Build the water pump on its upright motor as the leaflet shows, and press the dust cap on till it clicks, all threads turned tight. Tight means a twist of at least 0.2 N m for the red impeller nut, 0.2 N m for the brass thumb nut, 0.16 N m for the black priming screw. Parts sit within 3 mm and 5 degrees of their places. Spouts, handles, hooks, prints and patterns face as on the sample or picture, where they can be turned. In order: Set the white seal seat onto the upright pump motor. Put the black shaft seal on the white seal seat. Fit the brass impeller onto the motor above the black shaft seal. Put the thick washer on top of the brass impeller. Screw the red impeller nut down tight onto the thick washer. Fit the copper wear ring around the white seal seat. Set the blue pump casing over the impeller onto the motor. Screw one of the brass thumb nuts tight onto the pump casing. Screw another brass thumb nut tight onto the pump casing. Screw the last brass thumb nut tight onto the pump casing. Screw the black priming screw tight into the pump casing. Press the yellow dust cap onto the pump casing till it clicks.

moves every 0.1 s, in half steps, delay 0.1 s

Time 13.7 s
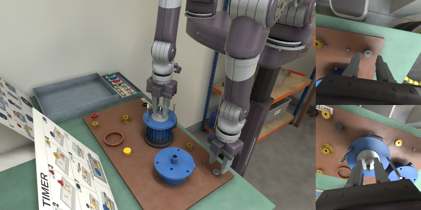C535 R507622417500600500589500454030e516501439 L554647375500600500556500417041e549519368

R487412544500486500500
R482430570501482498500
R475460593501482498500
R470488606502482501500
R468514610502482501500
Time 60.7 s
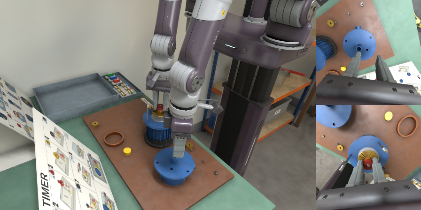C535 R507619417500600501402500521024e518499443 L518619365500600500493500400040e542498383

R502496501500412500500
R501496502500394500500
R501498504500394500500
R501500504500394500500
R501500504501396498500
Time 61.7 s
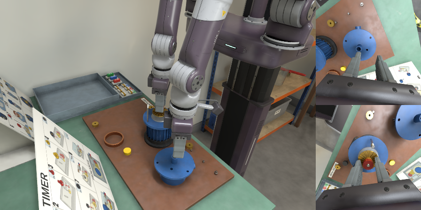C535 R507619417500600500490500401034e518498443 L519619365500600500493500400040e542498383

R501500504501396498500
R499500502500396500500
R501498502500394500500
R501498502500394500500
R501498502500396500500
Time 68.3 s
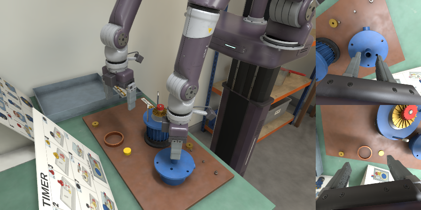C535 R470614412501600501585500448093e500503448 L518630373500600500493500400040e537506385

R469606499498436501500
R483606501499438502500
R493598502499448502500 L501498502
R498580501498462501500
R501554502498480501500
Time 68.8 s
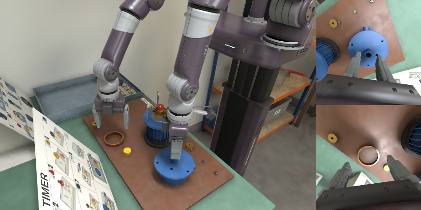C535 R463640411501600501600499498093e494530446 L518630373500600500493500400040e537506385

R503534503
R504518501
hold
hold
hold
hold
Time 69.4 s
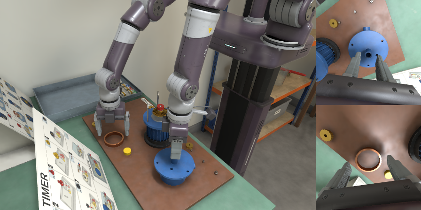C535 R463647411501600500600499503093e494538446 L518630373500600500493500400040e537506385

R502506501
R502514499499502502500
R501520498
R501520498
R502520501
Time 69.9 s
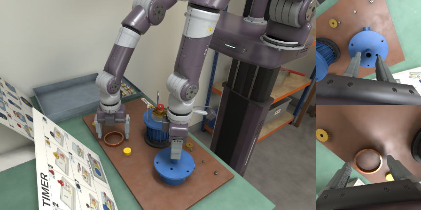C535 R463651410500600500600500502093e494541446 L518630373500600500493500400040e537506385

R502516501
R501510502
R501504502
hold
hold
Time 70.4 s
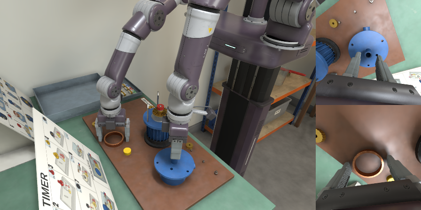C535 R463654410500600500600500502093e494546446 L518630373500600500493500400040e537506385

R500498500500500500460
R501498502500500500460
R501498502500500500460
R501498502500500500490
R502496501500500500490
R502486501500500500490
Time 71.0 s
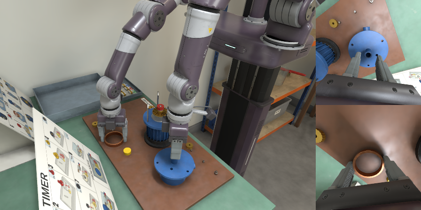C535 R463654410500600500600500502075e494546447 L518630373500600500493500400040e537506385

R500470500500498500500
R501444502500492500500
R505422504500484500500
R510408503500474500500
R514402502500466500500
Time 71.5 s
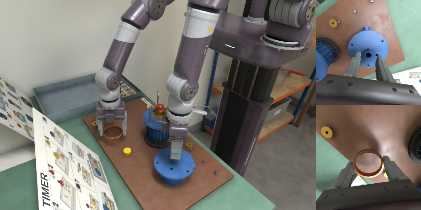C535 R463644410500600500600500509075e494535446 L518630373501600500493500400040e537506385

R522400504501462498500
R531402507502460499500
R541408508502460499500
R550412508502462499500
R562420509501462498500
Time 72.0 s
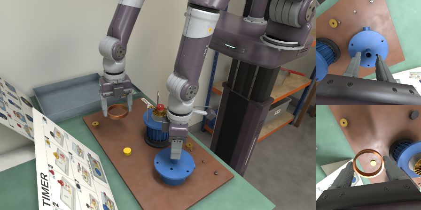C535 R470619411499600500591501541075e499509447 L518630373501600500493500400040e537506385

R572428510501460498500
R580440513502460499500
R585450514502462499500
R592468514501462498500
R592488514501462498500
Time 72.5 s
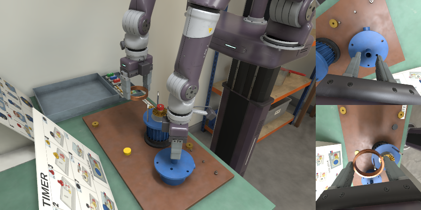C535 R489601414499600500571501571075e512490450 L518630373501600500493500400040e537506385

R577514514501460498500
R559534511501462498500
R538548507501470498500
R519552506501478498500
R509542505500488500500
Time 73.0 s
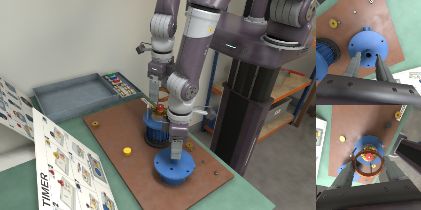C535 R506606417500600500544500590075e520489448 L518630373500600500493500400040e537506385

R503524503
hold
R501500502498500499500
hold
hold
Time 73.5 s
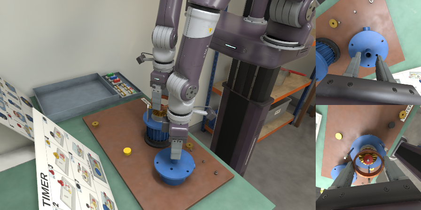C535 R507613417500600500539500592075e519494445 L518630373500600500493500400040e537506385

R499506502
R499516502
R499526504
R499536504
R499540502
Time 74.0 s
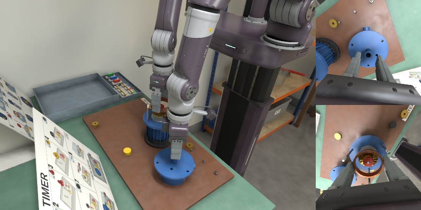C535 R507617417500600500539500592075e519497444 L518630373500600500493500400040e537506385

R501538502
R501530502
R501522502
R501514502
R501508502
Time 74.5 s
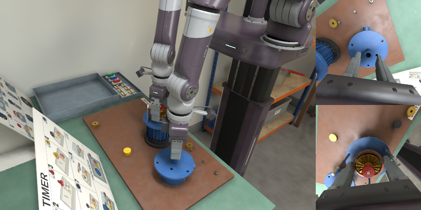C535 R507626417500600500539500592075e517505441 L518630373500600500493500400040e537506385

R501504502
R501504502
hold
hold
hold
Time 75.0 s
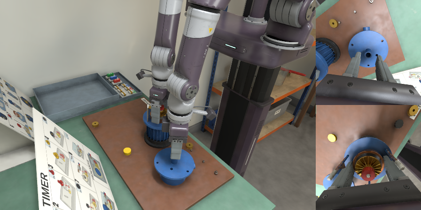C535 R507628417500600500539500592075e517506441 L518630373500600500493500400040e537506385

hold
R501500502502500501510 L501508502
R501498502 L501520502499498502500
R501484502 L501528502
R499462502 L501532502500498500500
R500434506 L501530502
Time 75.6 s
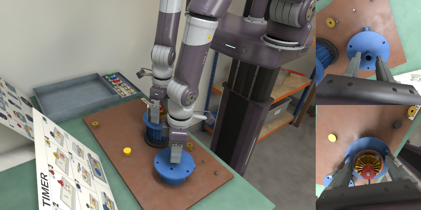C535 R507626417500600501539500592085e517505441 L518634373500600500494500400040e536509385

R499410512 L501524502
R496400528 L501514504
R493408546 L501506502498500501460
R488436569501502498500 L501502502
R485470589501504498460
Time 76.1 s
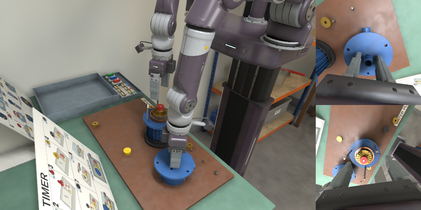C535 R505604424499600500539500592085e520486451 L518640373500600500494500400023e535515384

R484506599502504499460
R483534603502506501461
R484554599502508501500
R487568590500508500500 L499496502
R487582580500508500500 L499484502
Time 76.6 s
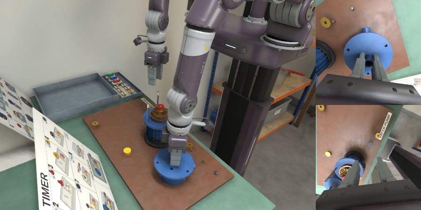C535 R501610449500600500544500590045e512484461 L518640373500600500494500400021e535515384

R490592572500508500500 L499464502500496500500
R495598555500506500500 L501436504500480500500
R499600541501506502500 L502412507500460500500
R501592527501506502500 L501404511500434500500
R502580515499506502500 L498404514502414501500
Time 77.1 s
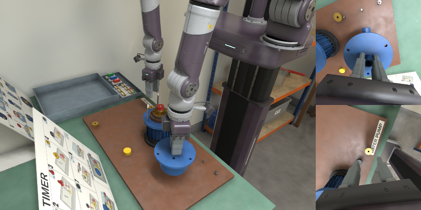C535 R498636463501600501550499587044e498506463 L518625374500600500515500401021e537504386

R502556507e570562562 L496408522502406501500e513458514
R503534503e576540561 L491410531500404500500
R505514504e552522542 L491412545499404502500
Re514508510 L489418553499404502500
L485428560502404501500
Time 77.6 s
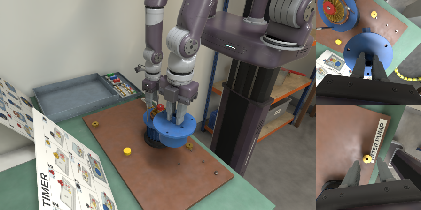C535 R498647464500600500551500586044e505520471 L516603382500600500586500448021e543484395

L479438567502404501500
L478446575502404501500
L479454581501404502500
R503498503 L479464588501404502500
L479476588502406501500
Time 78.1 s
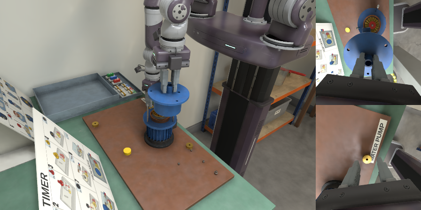C535 R498647464500600500551500586044e505521470 L511589401500600500594500534021e547473410

L479492579502424501500
L481506565500446500500
L490516541500470500500
L497516518
L500508506
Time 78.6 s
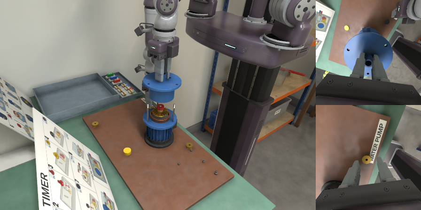C535 R498647464500600500551500586044e504521470 L506591417501600499565500576021e544474421

hold
hold
hold
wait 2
R502498499 L502496499
Re504502499
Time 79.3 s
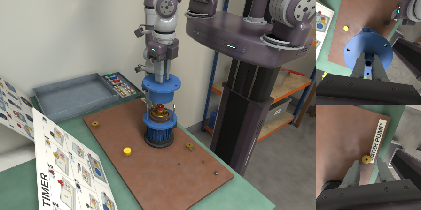C535 R498647464500600500551500586044e504521470 L506592418500600500565500576021e543475421

Re504502501 L504496499
Re506502502
Re506502502
Re506502502
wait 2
L502504501
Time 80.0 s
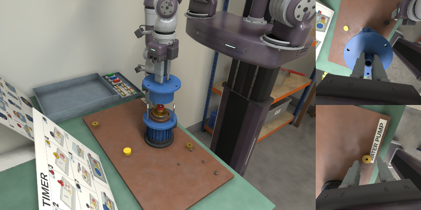C535 R498647464500600500551500586044e504521470 L506592417500600500565500576021e543475421

L502514501
L502526501500498500500
L500534500
L502538501
L502538501
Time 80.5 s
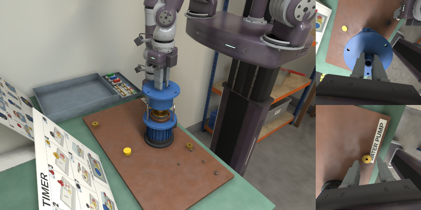C535 R498647464500600500551500586044e504521470 L506599417500600500564500577021e540479420

L504530501
L504518501
L502506501
hold
hold
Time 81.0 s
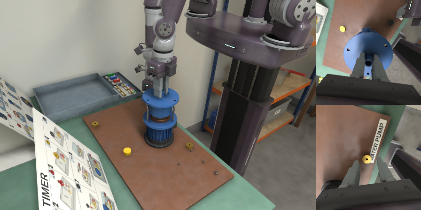C535 R498647464500600500551500586044e504521470 L506606417500600500564500577021e535485420

hold
L504496501
L504498501
L504502501
L504504501
L502506501
L502506501
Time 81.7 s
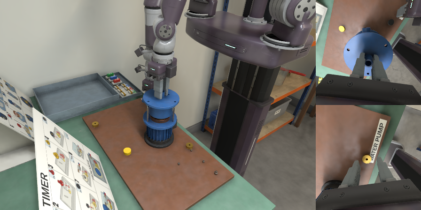C535 R498647464500600500551500586044e504521470 L506607417501600500564500577021e535486420

L504506501501500502500
L504506501
L502506501500500500500
L502508501
L502508501
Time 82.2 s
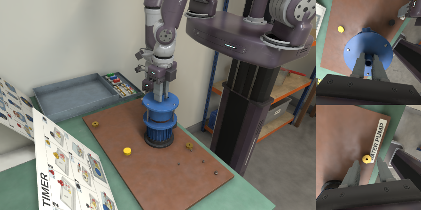C535 R498647464500600500551500586044e504521470 L506611417500600500564500577021e533488420

L502506501
L504508501
L504510501
L504510499
L504508499
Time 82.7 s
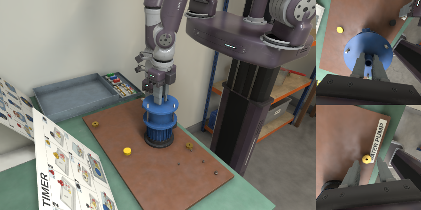C535 R498647464500600500551500586044e504521470 L506613418499600500564500577021e532490420

L504510501
hold
L502496501
hold
hold
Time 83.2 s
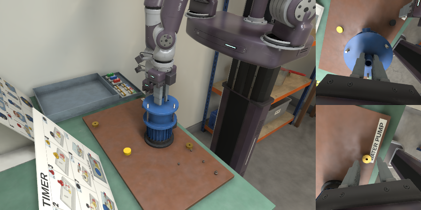C535 R498647464500600500551500586044e504521470 L506613417500600500564500577021e532491419

hold
hold
hold
R500506500 L504498501500500500513
R498514499e486516490 L504496501
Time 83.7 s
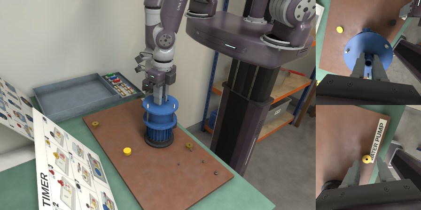C535 R498647464500600500551500586044e504521470 L506613417500600500564500577021e532491420

R497520497e481520486 L504484501
R499522498e483524487 L507468498500502500500
R501520498e488522492 L520458489500514500500
R502516501e493518494 L538456478500530500510
R502510501e493512496 L561474461498550499500
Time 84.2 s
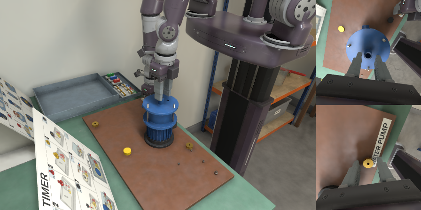C535 R497653464500600500551499586044e501526467 L509606416499600500569500572044e535485419

R502506499499500502460e493506496 L581496448498564499500
R502502499500500500460e495504496 L592514441499570498500
R501498498500500500474e496500499 L594526440499570498500
R502498501 L592536441498570499500
L587540444500568500500e517532428
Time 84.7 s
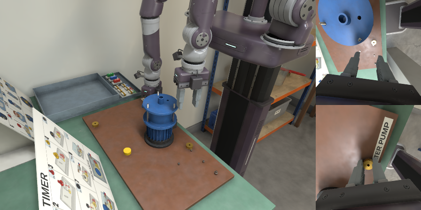C535 R497654464500600500551500586024e500527466 L530608402500600500598500521044e541481408

L574540453500556500500e517538434
R502496501 L557536462498540499500
R502484501 L536530475498522499500
R502466501500498500500e495468496 L520524489e499518483
R501438498500486500500 L509512498
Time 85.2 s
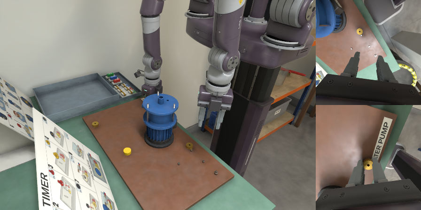C535 R497652463500600500551500586024e500526466 L545618392499600501599501483044e545490391

R500412492500468500500e502414494 L504504501498500499500e500504500
R505396483500450500500
R508392471501434498500
R510398457501428498500 L502498501
R511404447502426501500e548416493
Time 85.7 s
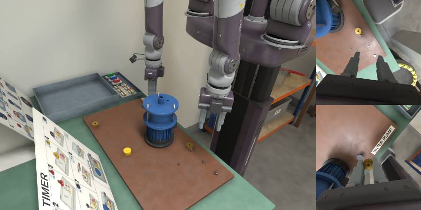C535 R498627459500600500513500599024e503504465 L546619392500600500599500483044e545492390

R514410435500426500500
R519420428501428498500
R521430421501426498500
R519444420501430498500
R517464428501440498500
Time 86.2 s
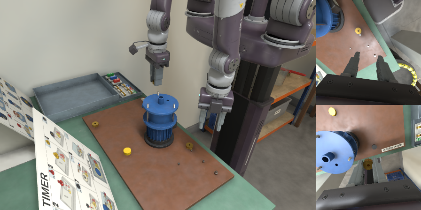C535 R502606440499600500448499585024e516486462 L546619391500600500599500483044e545492391

R514486444498456499500
R507504467498478499500
R504514487
R502510499
hold
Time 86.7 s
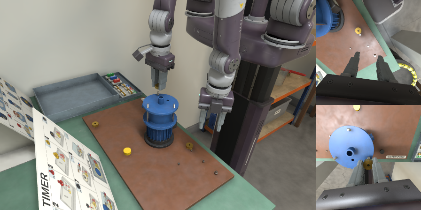C535 R505605430500600501428500569024e519486457 L546619391500600500599500483044e545492391

R501498502
hold
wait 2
L499498502
R499498504
hold
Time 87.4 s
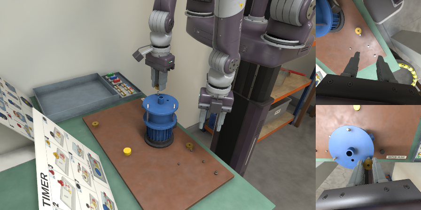C535 R505605430500600500428500569024e519486457 L546619391500600500599500483044e545492391

R501498502
L501500502
hold
R501502502
R501508502
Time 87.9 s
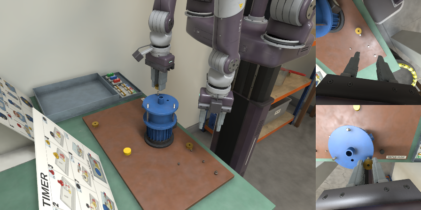C535 R505605430500600500428500569024e519486457 L546619391500600500599500483044e544492391

R501512502
R502512501
R501510502
R501508502
hold
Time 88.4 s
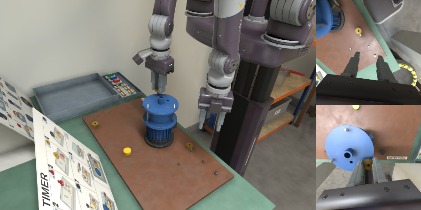C535 R505609430500600500428500569024e519488456 L546619391500600500599500483044e544492391

hold
R503500503500524500500
R503504503500568500500
R503506503500600500500
R503504503500612500500
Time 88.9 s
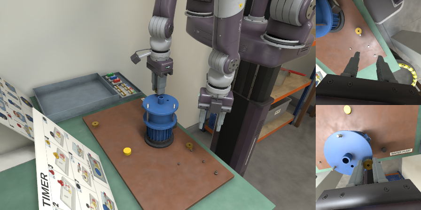C535 R504610430500600500453500588024e518489455 L546619392500600500599500483044e544492391

R503502503500612500500
R503502503500612500500 L501498502
R503502503500614500500
R503504503500612500500
R504504501500612500500
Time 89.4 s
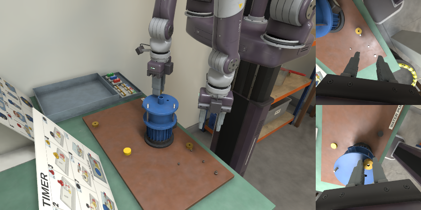C535 R504611430500600500553500585024e518490455 L546619392500600500599500483044e544492391

R504504501500612500500
R503506503500610500500
R503504503500612500500
R503504503500614500500
R503504503498612499500
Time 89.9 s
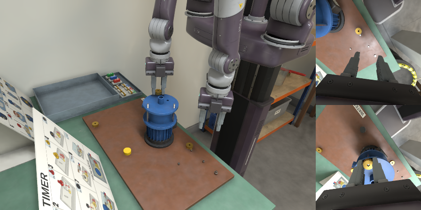C535 R504611430500600500600500498024e518490455 L546619392500600500599500483044e544492391

R503504503498612499500
R503504503500614500500
R504504501500614500500
R504504501500612500500
R504504501500612500500
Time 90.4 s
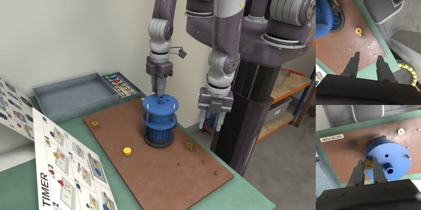C535 R504611430500600500549500413024e518490455 L546619392500600500599500483044e544492391

R504504501500612500500
R504504501500614500500
R504504501500612500500
R504504501500610500500
R504504501500612500500
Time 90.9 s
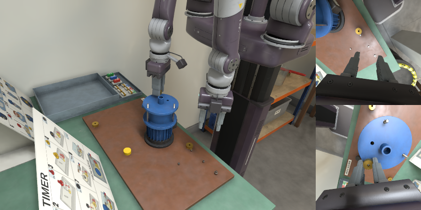C535 R504611430500600500449500414024e518490455 L546619392500600500599500483044e544492391

R504504501499614502500
R504504501499614502500
R504504501500610500500
R504504501498614499500
R504504501498588499500
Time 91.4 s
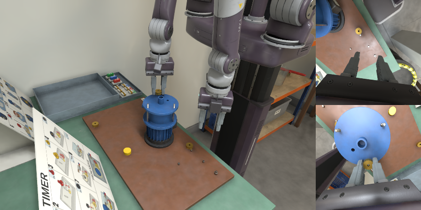C535 R504611430500600500400500500024e518491454 L546619392500600500599500483044e544492391

R504504501500542500500
R504504501500512500500
hold
hold
R502498501
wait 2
